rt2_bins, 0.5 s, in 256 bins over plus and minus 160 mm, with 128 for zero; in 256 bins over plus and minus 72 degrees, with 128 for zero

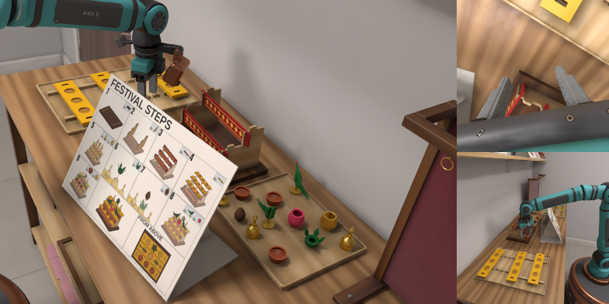R 610 417 877, 1 0 -100, 45 89 0, 64. Base. Camera 521 -745 1543, 23 78 -59, 97 -21 10

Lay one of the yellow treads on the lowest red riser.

0 90 215 132 128 128 179 108 128 128 128
